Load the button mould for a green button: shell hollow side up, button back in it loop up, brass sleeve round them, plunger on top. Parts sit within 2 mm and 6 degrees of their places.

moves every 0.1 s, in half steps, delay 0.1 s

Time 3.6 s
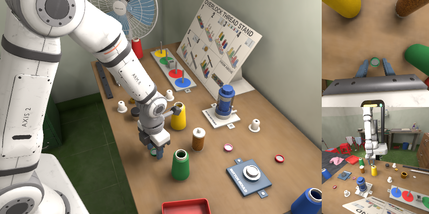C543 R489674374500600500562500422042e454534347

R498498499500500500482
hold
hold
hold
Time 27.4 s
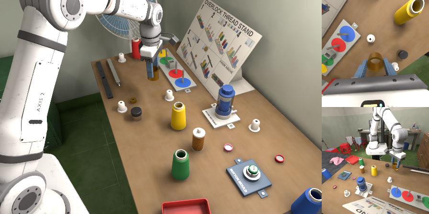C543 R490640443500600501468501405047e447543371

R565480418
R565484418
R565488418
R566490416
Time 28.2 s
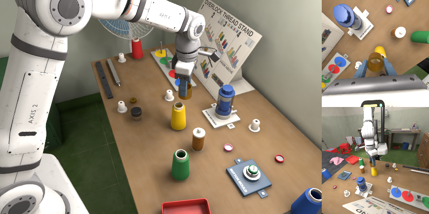C543 R518635407500600500468500405047e456536352

R568500417
R566504416
R565504418
R565504418
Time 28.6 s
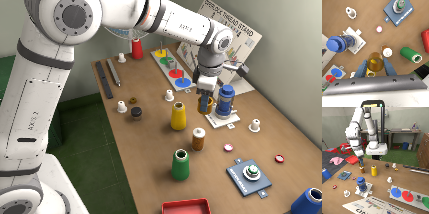C543 R533636389500600500468500405047e462537345

R565508418
R565512418
R565516418
R565522420
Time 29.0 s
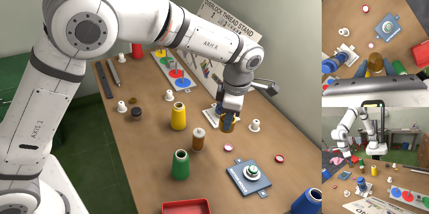C543 R547638371500600500468500405047e470539338

R563528422
R556540432
R544550444
R526548466
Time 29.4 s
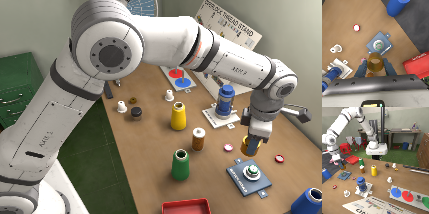C543 R560644354500600500468500405047e479546333

R512538487
R503520497
hold
R498498499
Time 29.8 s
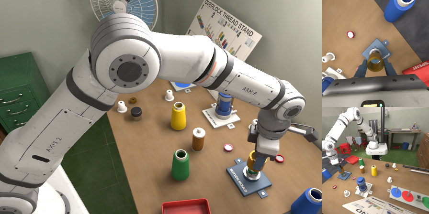C543 R564653350500600500468500405047e484550331

hold
hold
hold
R500508500
R500518500
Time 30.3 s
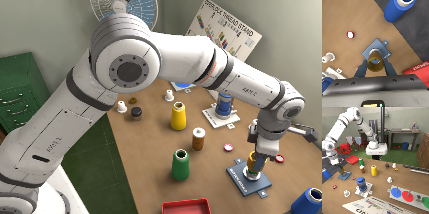C543 R564653349500600500468500405047e484550331

R500524500
R500524500
R498520499
R498518499
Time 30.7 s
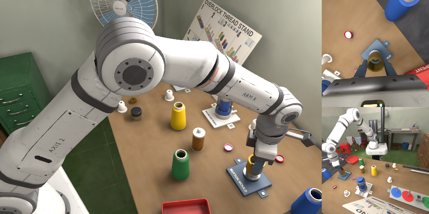C543 R564658350500600500468500405047e486552332

R500516500
R500514500
R500510500
R498506499
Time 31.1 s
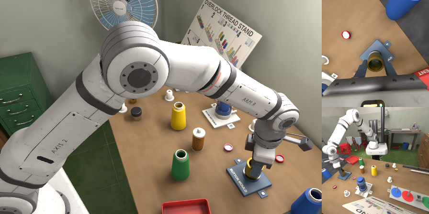C543 R564662350500600500468500405047e488553332

R498504499
R500500500
hold
hold
R498500499500500500510
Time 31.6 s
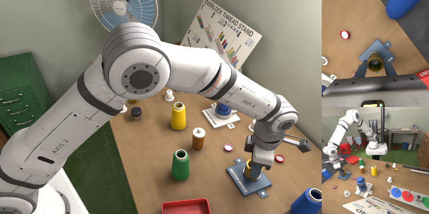C543 R564663350500600500468500405047e488554332

R498498499500500500505
hold
R500500500
R500498500500500500506
R500480500
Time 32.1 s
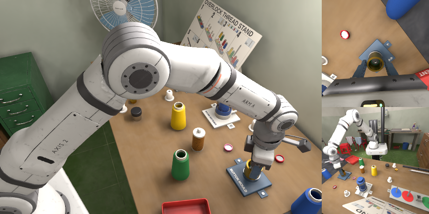C543 R564663350500600500468500405052e488554332

R498458501
R487436509
R474426518
R451430535
